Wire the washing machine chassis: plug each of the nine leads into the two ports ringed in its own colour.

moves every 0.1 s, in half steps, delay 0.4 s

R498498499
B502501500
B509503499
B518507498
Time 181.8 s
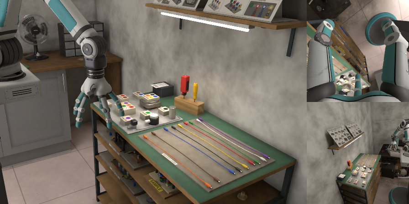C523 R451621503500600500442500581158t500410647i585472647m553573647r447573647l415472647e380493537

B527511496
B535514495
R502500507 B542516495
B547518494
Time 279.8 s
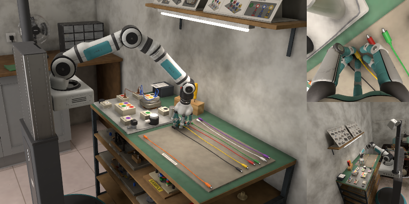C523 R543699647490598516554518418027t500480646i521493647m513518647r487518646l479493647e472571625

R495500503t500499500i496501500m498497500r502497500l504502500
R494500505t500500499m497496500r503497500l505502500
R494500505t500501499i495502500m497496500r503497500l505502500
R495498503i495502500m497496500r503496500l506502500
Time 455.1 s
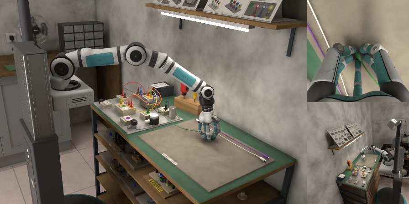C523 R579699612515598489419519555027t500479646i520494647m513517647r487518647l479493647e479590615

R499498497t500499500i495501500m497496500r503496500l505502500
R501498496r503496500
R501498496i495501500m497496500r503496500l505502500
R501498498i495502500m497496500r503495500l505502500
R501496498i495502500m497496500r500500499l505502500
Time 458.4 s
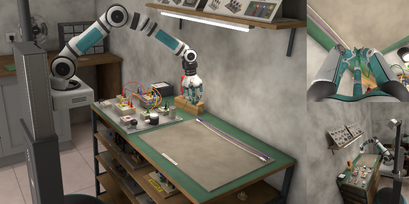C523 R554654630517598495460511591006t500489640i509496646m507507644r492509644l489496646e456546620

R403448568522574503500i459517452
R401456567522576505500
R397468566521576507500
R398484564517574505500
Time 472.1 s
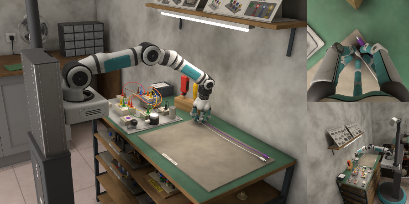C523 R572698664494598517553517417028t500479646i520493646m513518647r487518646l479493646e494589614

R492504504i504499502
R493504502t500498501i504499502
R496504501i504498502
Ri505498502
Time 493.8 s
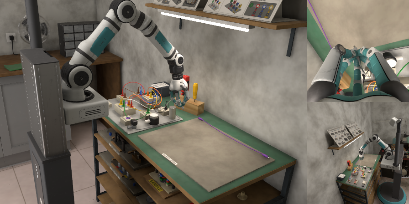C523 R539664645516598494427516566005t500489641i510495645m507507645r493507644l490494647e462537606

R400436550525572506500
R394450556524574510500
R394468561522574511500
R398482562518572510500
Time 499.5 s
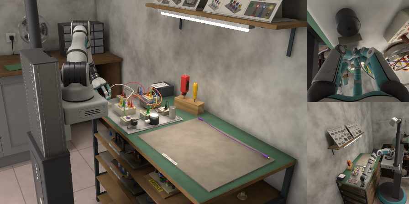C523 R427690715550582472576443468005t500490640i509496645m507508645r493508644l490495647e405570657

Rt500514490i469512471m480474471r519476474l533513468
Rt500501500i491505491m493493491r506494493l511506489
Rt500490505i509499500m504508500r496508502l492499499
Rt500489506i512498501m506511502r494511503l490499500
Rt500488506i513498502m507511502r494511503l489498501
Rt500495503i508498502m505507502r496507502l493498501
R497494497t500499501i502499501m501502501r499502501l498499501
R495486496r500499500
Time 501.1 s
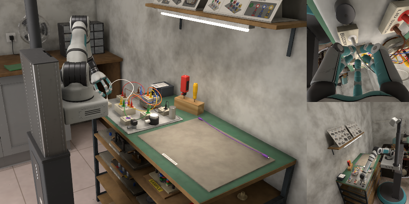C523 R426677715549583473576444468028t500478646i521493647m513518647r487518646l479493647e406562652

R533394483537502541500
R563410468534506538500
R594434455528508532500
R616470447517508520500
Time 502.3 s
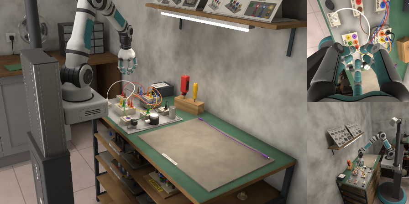C523 R465638698502599515584507446028t500478646i521493647m513517647r487518646l479493647e429524608

R623532445502514501500
R623534445502514501500
R621536449501512503500
R623540451501512503500
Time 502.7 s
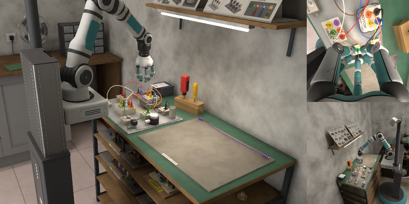C523 R492645686501599516578509438028t500478646i521493647m513517647r487518646l479493647e440527608

R623544455500512500500
R622548459500512500500
R623552464502512501500
R620558471502510501500
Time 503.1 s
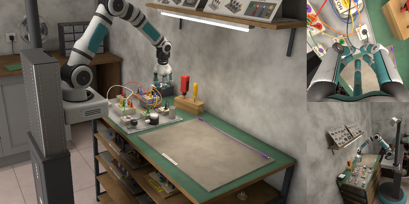C523 R518653675500599517572512431028t500478646i521493647m513517647r487518646l479493647e454534610

R617564483502510501500
R608570499500508500500
R597574512500508500500
R577570522
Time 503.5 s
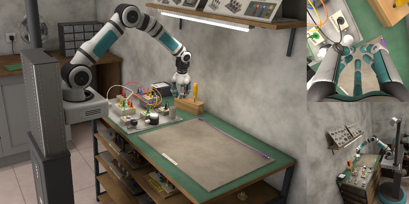C523 R545664667500598518565514425028t500478646i521493647m513517647r487518646l479493647e472547611

R559562527501504498500
R533538523
R511514512
hold
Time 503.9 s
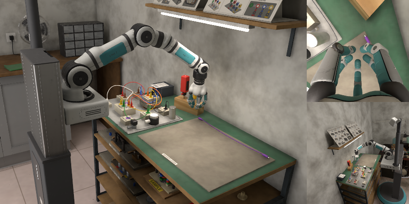C523 R566677666499598518561515422028t500478646i521493647m513517647r487518646l479493647e488570613

hold
hold
hold
hold
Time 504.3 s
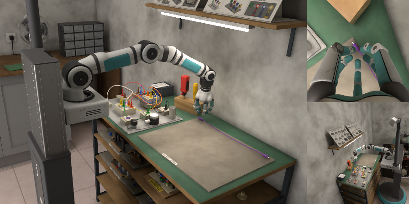C523 R577688670500598518559515420028t500478646i521493647m513517647r487518646l479493647e493587616

R496498499
hold
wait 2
R499520496502502501500
R499540496502504501500
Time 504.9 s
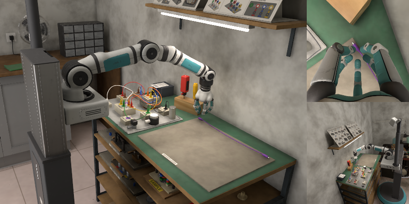C523 R576688670500598518559514420028t500478646i521493647m513517647r487518646l479493647e492587616

R499544496
R501532498500502500500
R499524497
R497518497
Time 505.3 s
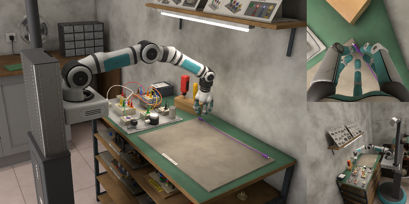C523 R576691670500598518558515420028t500478646i521493647m513517647r487518646l479493647e493587616

R498508499
R498504499
R496502501
R495502503t500500501
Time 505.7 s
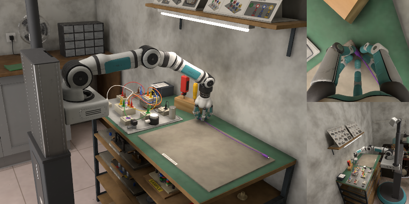C523 R576698670500598518557515419028t500478646i521493647m513517647r487518646l479493647e494593616

R494502504
R493502502
R494502500t500498502
R496502499t500497502
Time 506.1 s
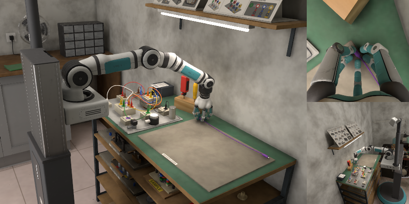C523 R576699671500598519557515419027t500479646i521493647m513517647r487518646l479493647e494594616

hold
Rt500497501
Rt500497501
Rt500499501m499499500l501501500
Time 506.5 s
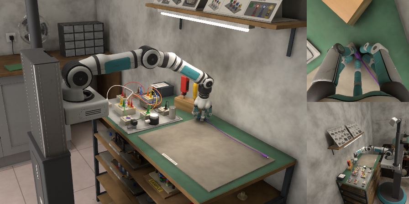C523 R576699671500598519557515419026t500480646i521493647m513517647r487518646l479493647e493594617

R498502499t500500501i496501500m497496500r502497500l505502500
R496500501t500501500i495502500r503496500
R496500501t500499500m496495500l506502500
R496500501t500499500i495502500m496495500r503496500l506502500
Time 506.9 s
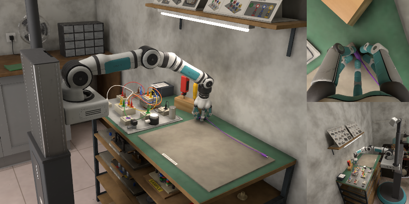C523 R576699672500598519557515419027t500479647i521493647m513517647r487518646l479493647e493594617

R496500501i495502500m496495499r503496500l506502499
R496498501i495502500m499499499r501500500l506502499
R496498501i495502499r500500499l502500499
R497496501i494502500
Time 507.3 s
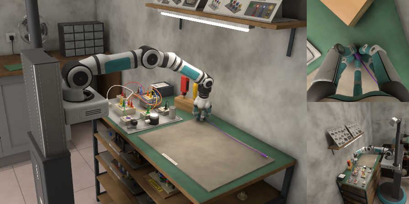C523 R575699672500598519557515419020t500481646i517494647m510513647r489514647l484495647e493594617

R498494499
R499490497t500509496i487504492m490487492r509488493l516505491
R499488497t500522487i471509475m480473476r519474478l533510475
R499484497t500524484i467510469m478470471r522471473l536512469
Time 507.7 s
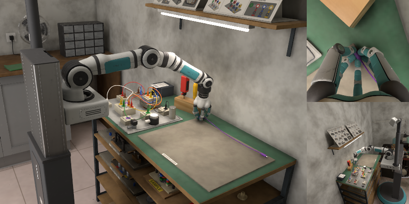C523 R575699673500598518557515419020t500480646i512496647m510513647r490514647l487496648e493594617

R497480497t500518488i467512469m479473472l535514468
R499474497t500515490i467512469l535515468
R499464497t500515490i467512468m479474472r523476474l536515467
R499458497t500515489i466512466m478473470r523475472l537515465
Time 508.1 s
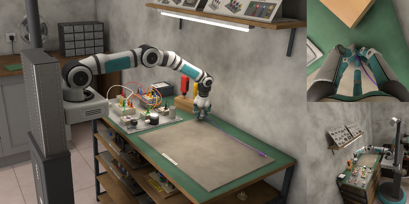C523 R575697673500598518557515419009t500488643i509496646m508509645r491510645l489495647e493593617

R499466497t500516489i465512465m478473469r524474471l537516464
Ri465512464m477472468r524474470l538516463
Rt500516488i464512463m477472467r525473469l538516461
Rt500517488i464513462m477471466r525473468l539516460
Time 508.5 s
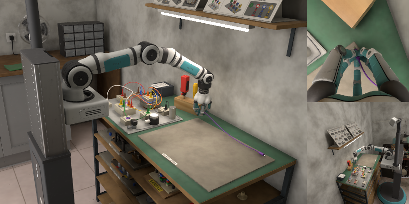C523 R575691673500598518557515419008t500489642i509497646m507508645r491509645l489495647e492589617

Ri463513461m476471465r526473467l539517459
Rt500518487m476470464r526472466l540517458
R487482496498500499500i462513459m475470463r527472465l540517457
R464454493497498497500i461513458m475469462r527471464l541517456
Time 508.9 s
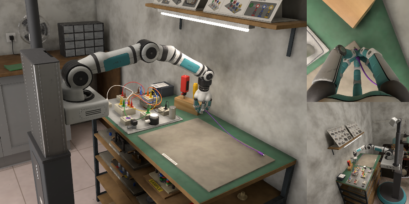C523 R575688673500598518557515419007t500489642i509497646m507508645r491509645l489495647e492586617

R444426492494498494500t500520485i460514455m474468458r528470460l542518452
R426412489490498493500m473467457r529469459l543518450
R416412488486496491500m473467456r529469458
R406418487482496490500
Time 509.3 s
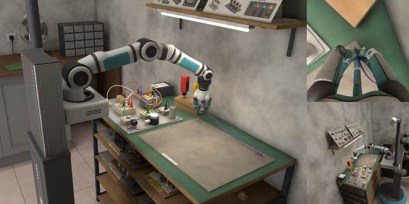C523 R573686672500598517557514419007t500489642i509497646m507508645r491509645l489496646e491585617

R397432486480496489500
R390444484478496489500
R384458482476496488500
R380472483475494488500
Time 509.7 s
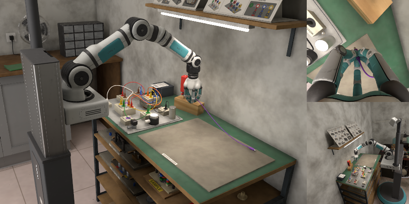C523 R557669670506599510559504420007t500490642i509497646m507508645r491509644l489496646e480560616

R378484482475494488500t500519487r530470458
R378494482475496488500
R378502482475496488500
R376508481475496488500t500518487m472468457r530469457l543517449
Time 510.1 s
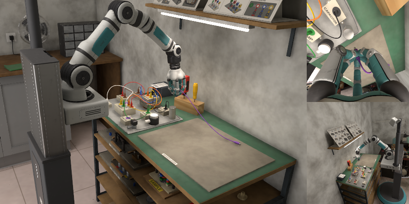C523 R534658666516599495561486422007t500490642i509497646m507508645r491509644l489496646e462541615

R378516482476496490500
R380526481476496490500
R386542482478496491500
R394558485480496491500
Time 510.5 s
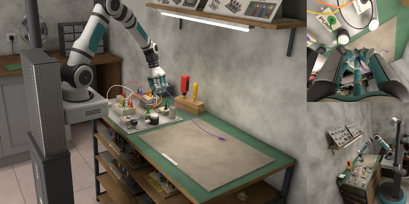C523 R508658663526594478562466429007t500490642i509497646m507508645r491509644l489496646e447533615

R406570485483498493500
R418574486487498494500t500517488
R435568488490498497500
R455556490494500498500
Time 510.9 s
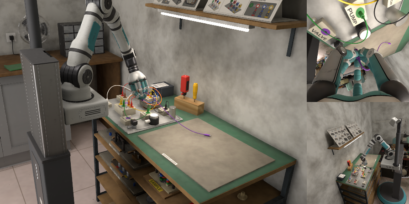C523 R486663659533588465561452437007t500490642i509497646m507508645r491509644l489496646e436532620

R475538494498500499500
R490516497t500516488i460513454m472468456r531470456
hold
hold
